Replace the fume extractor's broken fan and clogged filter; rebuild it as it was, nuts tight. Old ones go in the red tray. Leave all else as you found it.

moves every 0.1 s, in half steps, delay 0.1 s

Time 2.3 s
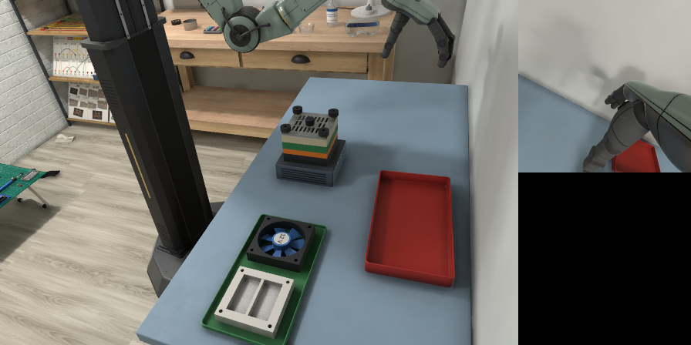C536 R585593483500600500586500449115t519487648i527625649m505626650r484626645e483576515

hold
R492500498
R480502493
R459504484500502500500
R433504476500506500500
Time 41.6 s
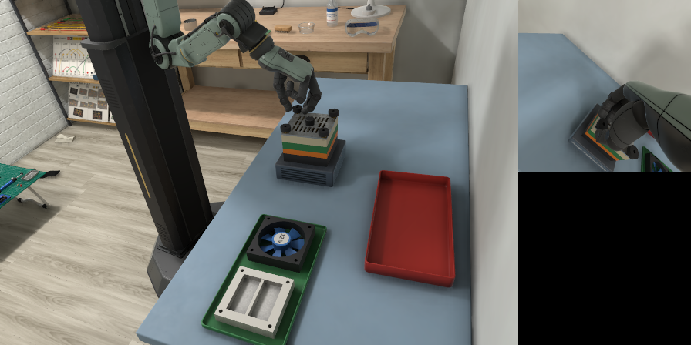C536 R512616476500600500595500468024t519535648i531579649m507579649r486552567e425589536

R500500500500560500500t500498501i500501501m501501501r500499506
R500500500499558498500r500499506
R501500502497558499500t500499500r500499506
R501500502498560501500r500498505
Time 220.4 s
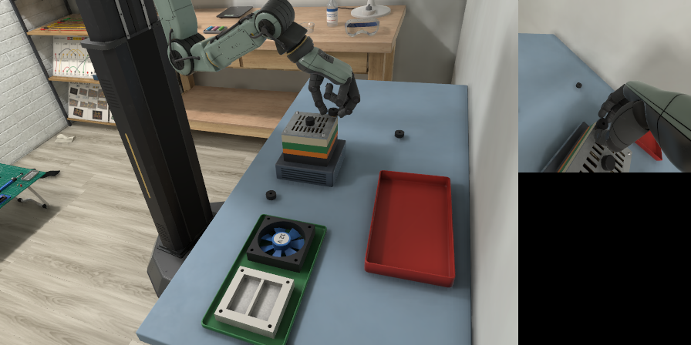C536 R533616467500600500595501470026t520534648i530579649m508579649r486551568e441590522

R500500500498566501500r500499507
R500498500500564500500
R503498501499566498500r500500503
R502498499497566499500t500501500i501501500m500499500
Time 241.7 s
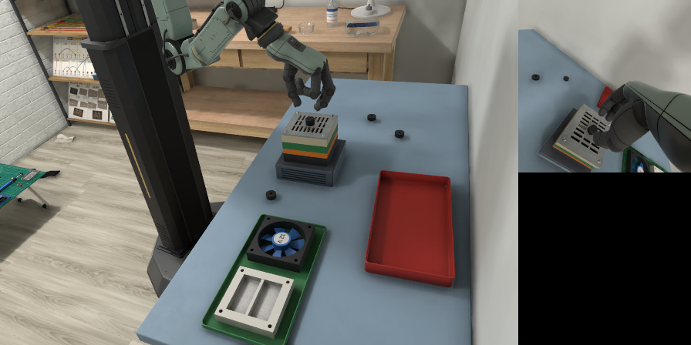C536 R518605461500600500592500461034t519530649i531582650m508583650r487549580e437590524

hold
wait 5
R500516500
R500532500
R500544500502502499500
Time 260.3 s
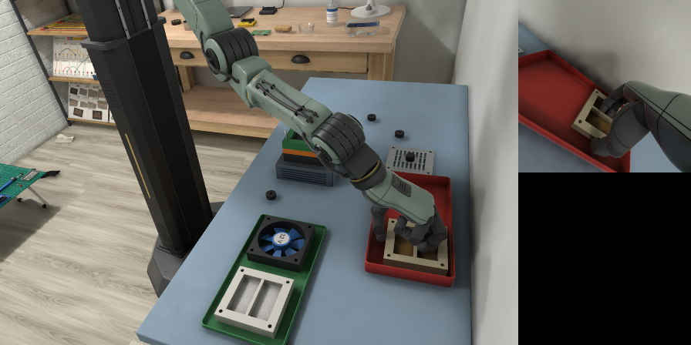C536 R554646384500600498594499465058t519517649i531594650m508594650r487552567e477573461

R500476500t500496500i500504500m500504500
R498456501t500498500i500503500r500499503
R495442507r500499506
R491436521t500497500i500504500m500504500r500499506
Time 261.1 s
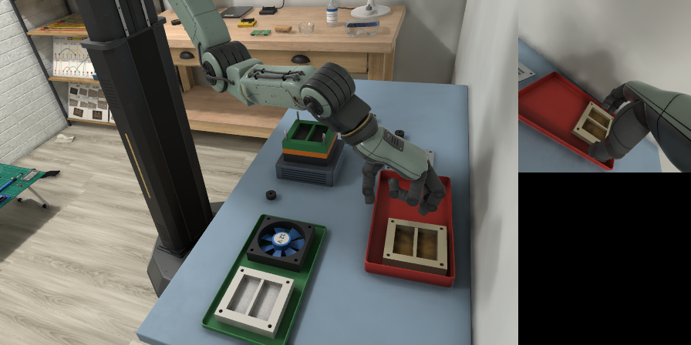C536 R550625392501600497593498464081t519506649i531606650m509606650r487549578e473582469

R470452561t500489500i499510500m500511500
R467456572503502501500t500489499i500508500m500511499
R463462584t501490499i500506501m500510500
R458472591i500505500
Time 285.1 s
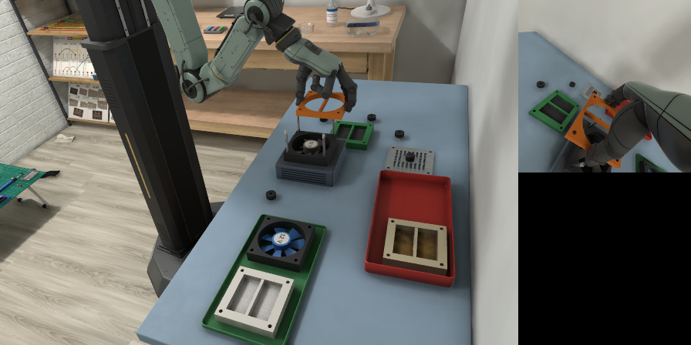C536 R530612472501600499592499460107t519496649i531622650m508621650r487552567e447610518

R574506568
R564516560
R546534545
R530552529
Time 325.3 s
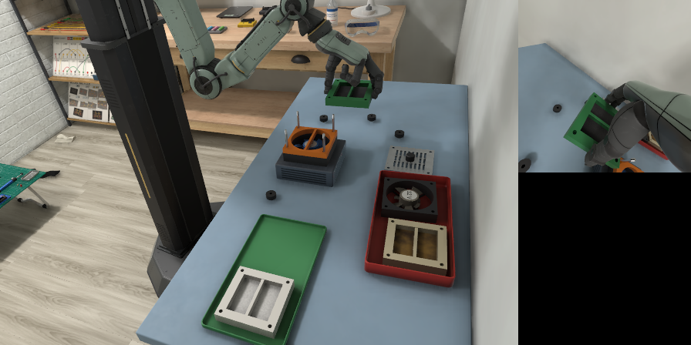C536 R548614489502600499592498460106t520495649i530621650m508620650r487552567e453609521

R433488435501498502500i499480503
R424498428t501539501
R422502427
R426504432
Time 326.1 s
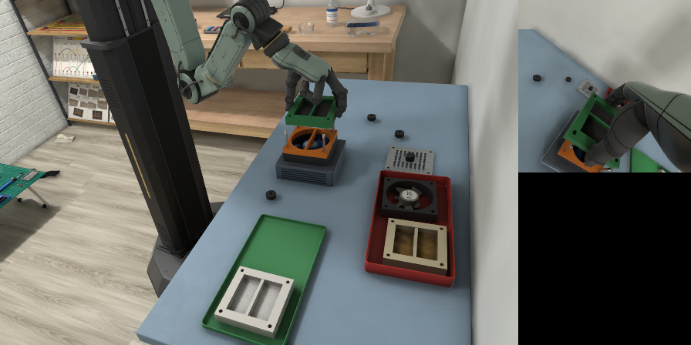C536 R520611462502600500592498461106t520495649i531621650m508620650r487552567e444610517

Rt500538501i500481503m499482500
hold
hold
hold
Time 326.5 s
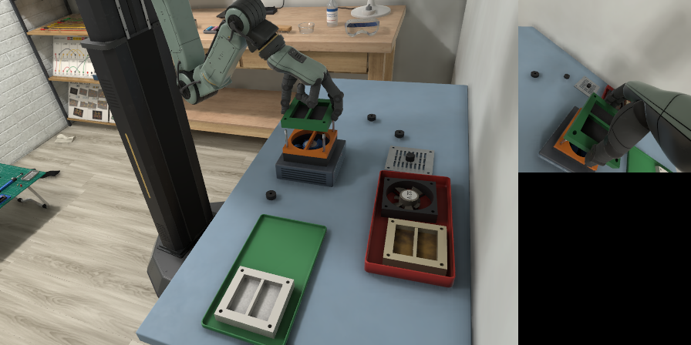C536 R518612461502600499592498461106t519495649i531621650m508620650r487552567e443610517

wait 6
R500504500498500501500
R498510501495500503500
R499512503495502503500
R499512503494502501500
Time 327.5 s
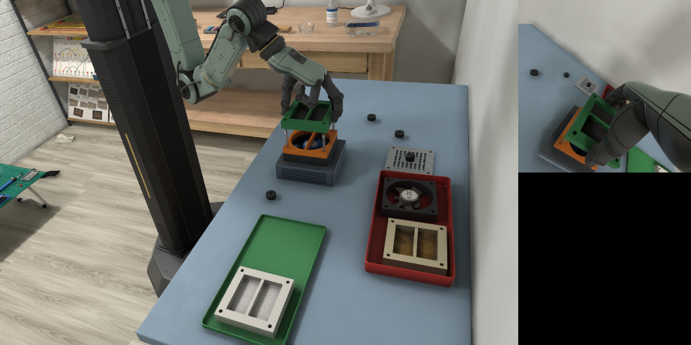C536 R518613461500600498592499461106t519495649i531621650m508620650r487552567e443611518

R498512501t502537501
R500510500
R500506500
hold
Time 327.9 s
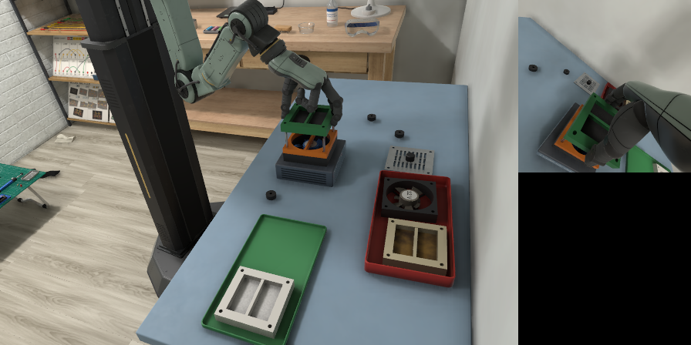C536 R518615461500600495592498460106t520495649i531621650m508620650r487552567e441611520

R500500500
hold
R500500500
hold
R500502500
R500510500
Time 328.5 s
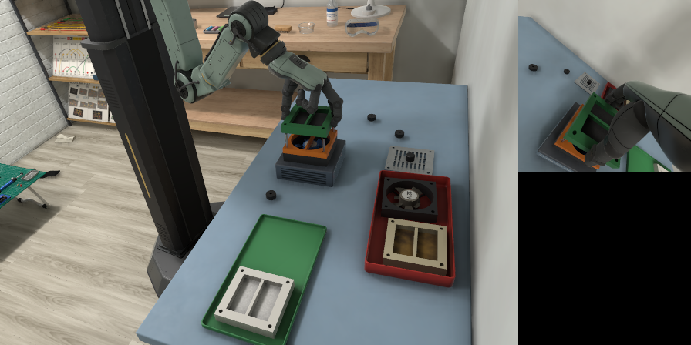C536 R518616461500600495592498460106t520495649i531621650m508620650r487552567e441611520

R500524500
R498540501
R498550501
R500540500
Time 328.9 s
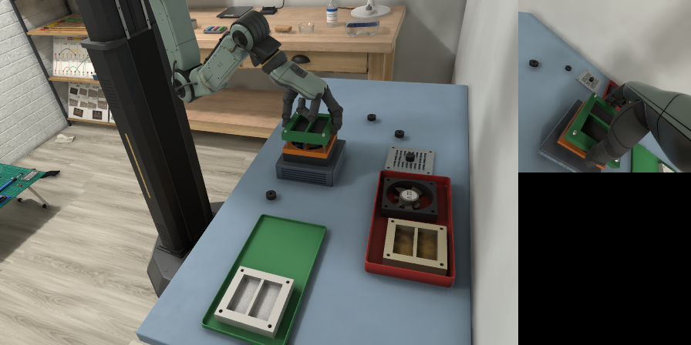C536 R518623461499600495592499460106t520495649i531621650m508620650r487552567e438611523

R500524500
hold
hold
R500500500
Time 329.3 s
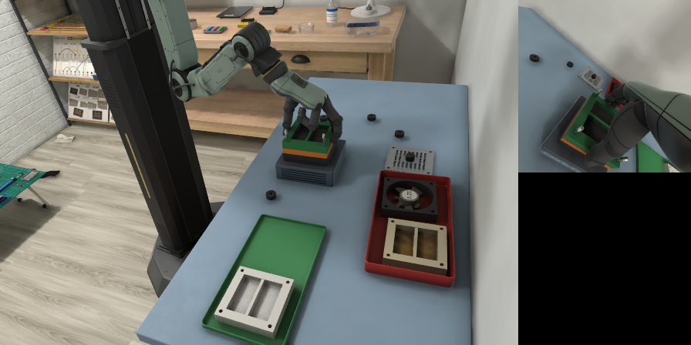C536 R518627461500600495592498460106t520495649i531621650m508620650r487552567e436612525

hold
Rt501527503i499486503m499487501
Rt500509501i500495501m500495500
R500498500t500499500i500501500m500501500
hold
R500496500m500501500
R500496500t500501500i500501500m500501500
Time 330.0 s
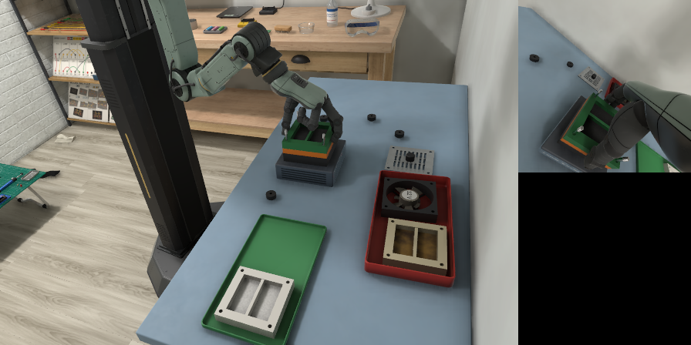C536 R518627461500600495592498460111t520492648i531623650m508622650r487552567e436612525

R500494500t500499500i500502500m500503500
R500484500t500497499i500502499m500504500
R500472500m500502500
R500452500t500497499m500501500r500498505
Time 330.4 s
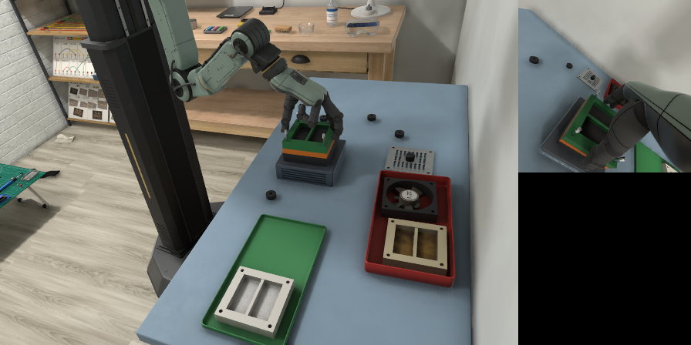C536 R518625461500600495592498460115t519490648i531622650m509625650r487552567e436611525

R500436500i500504499r500499506
R499444494r500499506
R495464482t500499500r500499506
R485482462r500498505
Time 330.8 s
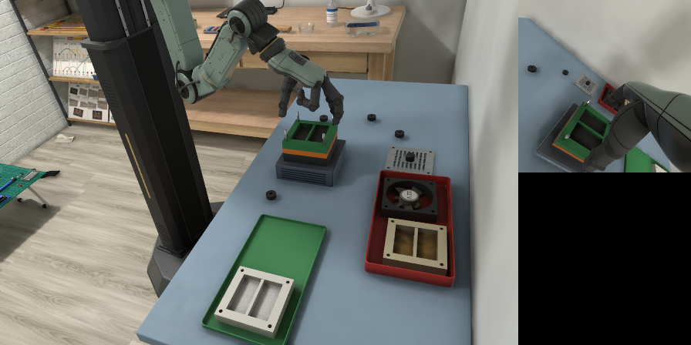C536 R518613460500600495592498460115t519488647i531624650m509626650r487550574e442611519

R477494439r500498504
R469500414
R464500396502500499500
R460500389r500500501
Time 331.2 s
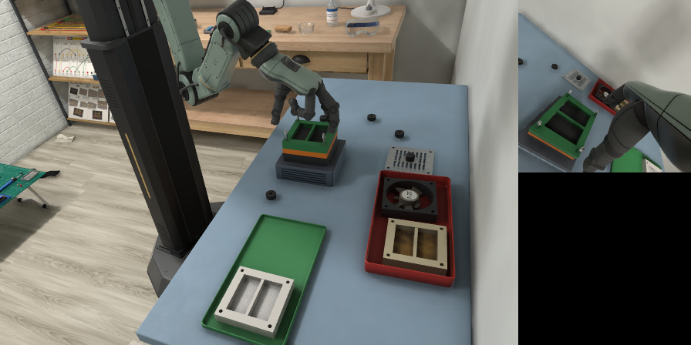C536 R512612445500600495592498460115t519487647i531624650m509626650r487548579e445609511

R460500389500500500500
R458500390500500500500
R458498390500500500500
R460498389500500500500
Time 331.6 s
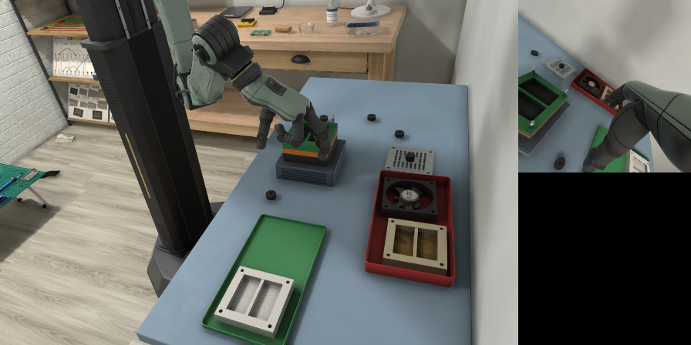C536 R503612420501600497592498461115t519487647i531624650m509626650r487548580e447605496

R460500389
R460508389500500500500
R461516391
R463532399
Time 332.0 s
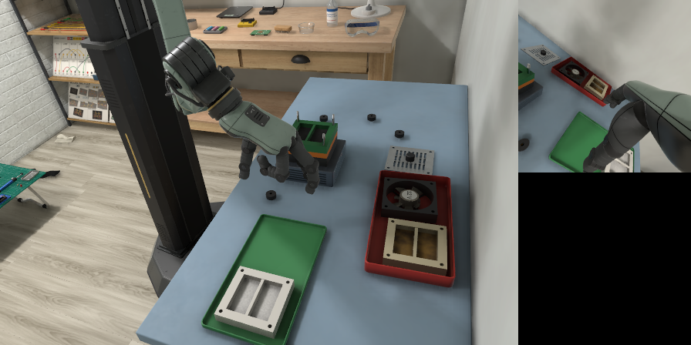C536 R494613395501600499592499461115t519487647i531624650m509626650r487548580e446598479

R465546407499502498500
R470554416
R473554425
R475556432498500501500
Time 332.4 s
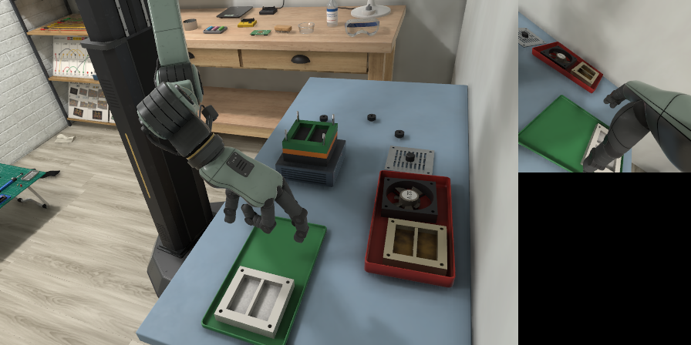C536 R487623375502600500592498461115t519487647i531624650m509626650r487548580e443590466

R479552439
R482546444
R485540453
R491526473
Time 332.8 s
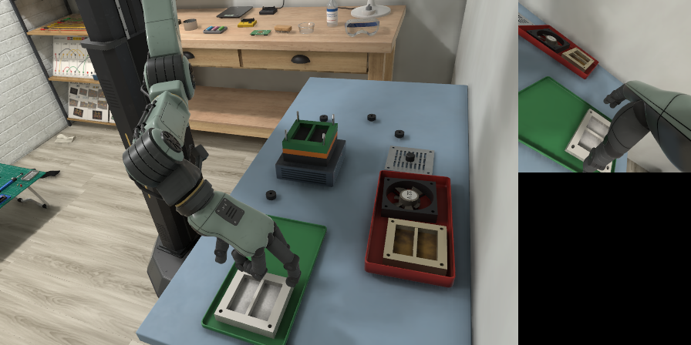C536 R481634362502600501592499461115t519487647i531624650m509626650r487548580e441580455

R498512489
hold
hold
hold
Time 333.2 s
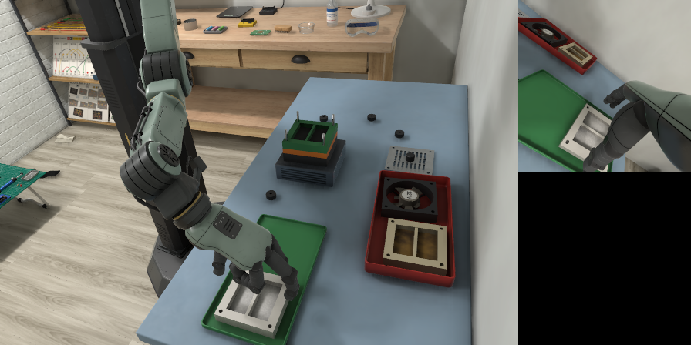C536 R481636359501600500592499461115t519487647i531624650m509626650r487548580e441577452

R500502500
hold
hold
hold
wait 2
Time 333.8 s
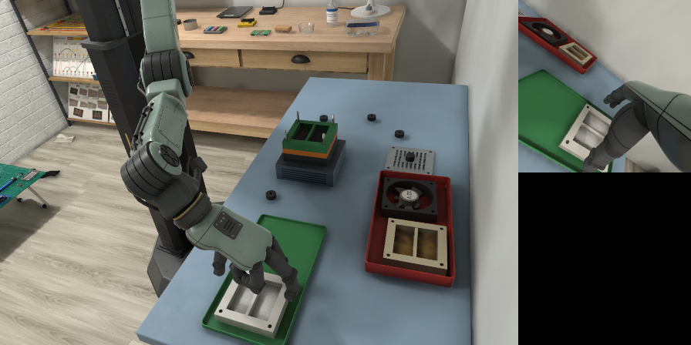C536 R481636359501600499592499461115t519487647i531624650m509626650r487548580e441577452

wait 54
R499498498
R495502496
R494516494
R495532496
R498542497
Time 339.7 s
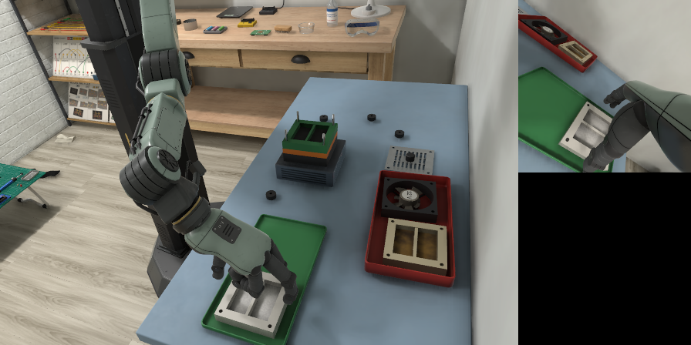C536 R480639358501600500592499461115t519487647i531624650m509626650r487548580e441576451

R499546498t500507501i500499500m500498500
R500532500t500509501i500495500m500495500
R500516500500500500500t500507501i500496500
R500508500t500502501i500503499m500495500
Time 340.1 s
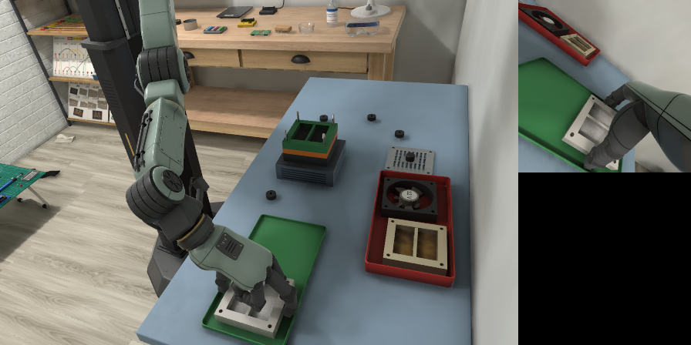C536 R480646358502600500592498461110t520492648i531620651m508622650r487548580e441574450

Rm500495500
Rt500520502i500496501m500493500r500500498
Rt501538501i499486503m499486500r500500496
Rt502550499i499479504m499479500
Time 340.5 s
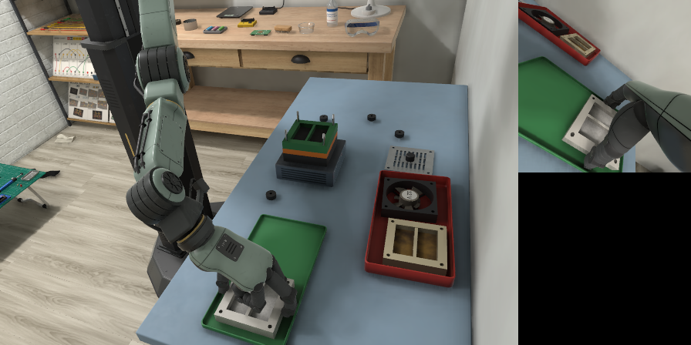C536 R480647358502600500592498461107t519493648i531621651m509619649r487548579e441573449

Rt502545500i499480504m499480500r500500496
R501498502t502540500i499482503m500482500r500500497
R501488502r500500497
R503468505r500501497
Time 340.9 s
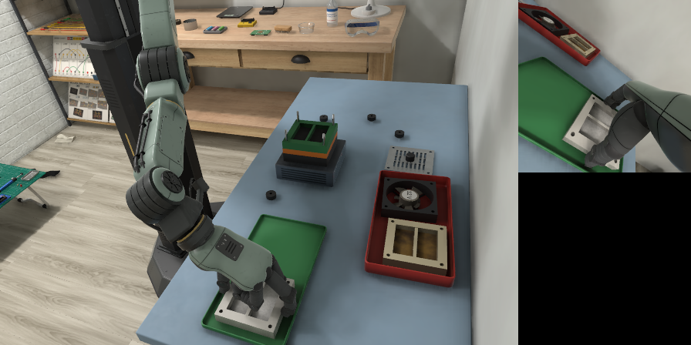C536 R480647358502600500592498461106t519494648i530620651m508619650r487548574e441574449

R504450511i499484503r500501497
R508444526
R515444538t501540501m500484500r500501497
R517448546
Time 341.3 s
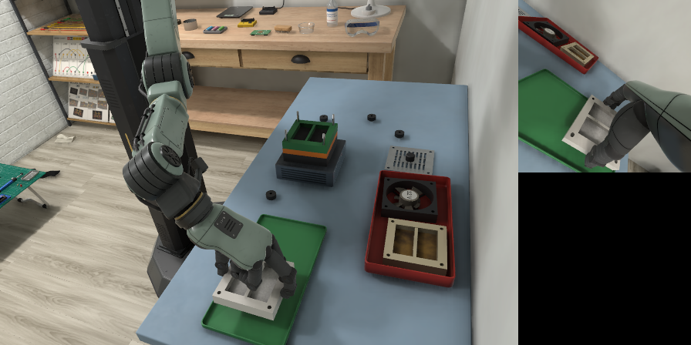C536 R481636362501600499592498461106t519493648i530619651m508618650r487549570e441579454

R521448553
R524448562t502540501r500502499
R526448570
R531444579
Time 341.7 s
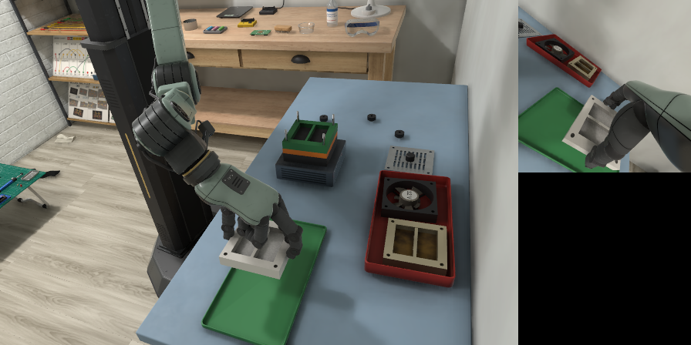C536 R486624374501600499592498461106t518493648i530619651m508618650r487551568e442588463

R535440586
R537446592
R538458598
R539474604
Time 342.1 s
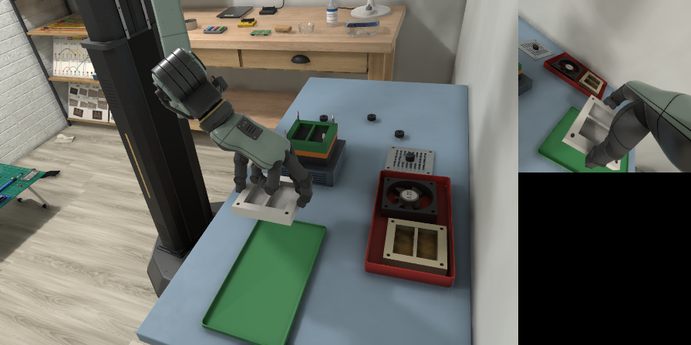C536 R493613393501600498592498461106t518493648i530619651m508618650r487552568e445595474

R539488604
R540496602
R540500602
R541500603t504540501m499484500
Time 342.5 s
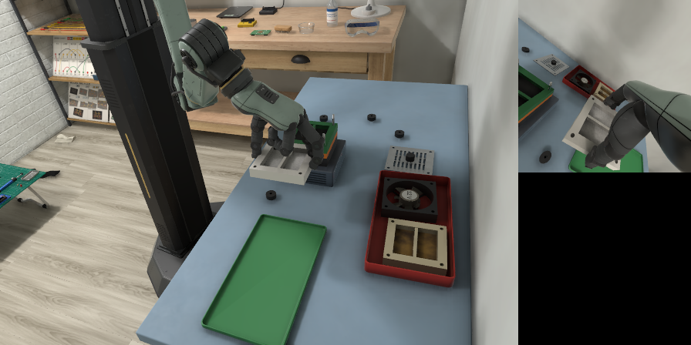C536 R501610416501600499592498460106t518493648i530619651m508618650r487552568e447602488

R541500603
R538502603
R537502601
R538502598
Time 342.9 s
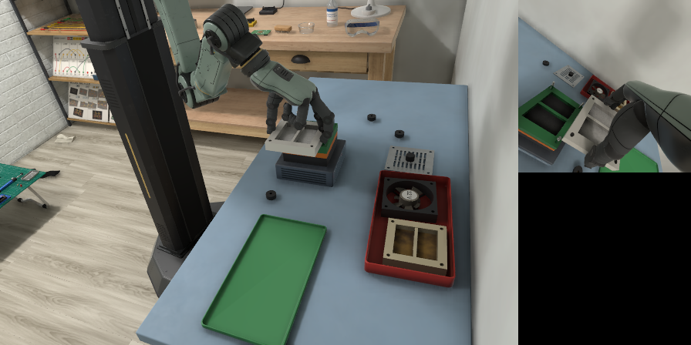C536 R510610439501600499592499461106t520493648i530619651m508618650r487552568e447607503

R536504595
R529504578
R522502559t501540501i500485503
R513502534
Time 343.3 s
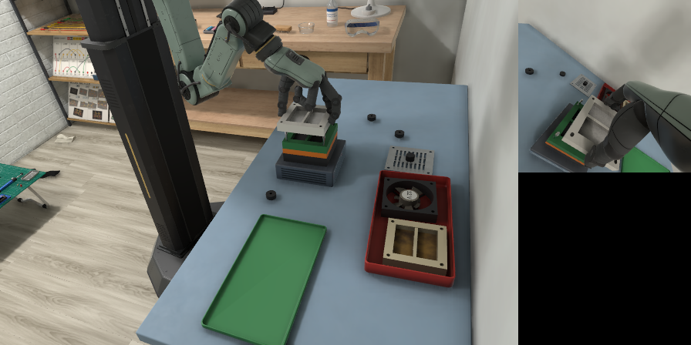C536 R517611457501600499592499461106t520493648i530619651m508618650r487552568e445610514

R505500513
R501500502
hold
hold
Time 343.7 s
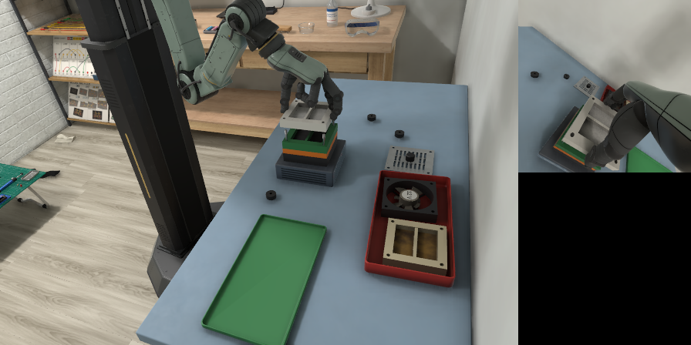C536 R518611461501600500592499461106t519493648i530619651m508618650r487552568e444610516

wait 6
R501502502
R501506502501500497500
R500510500502500496500
R500512500
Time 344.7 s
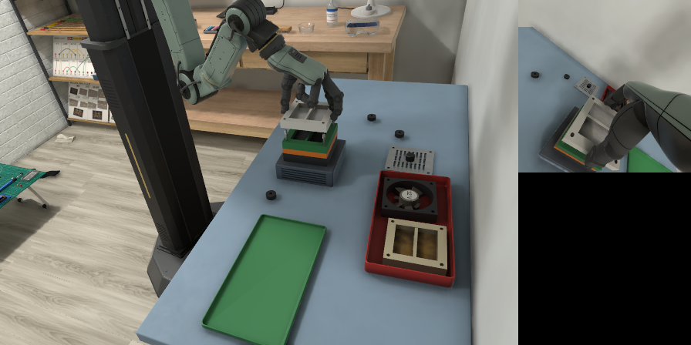C536 R518612461502600500592498461106t519493648i530619651m508618650r487552568e443610517

R500510500
R500508500
hold
R500504500
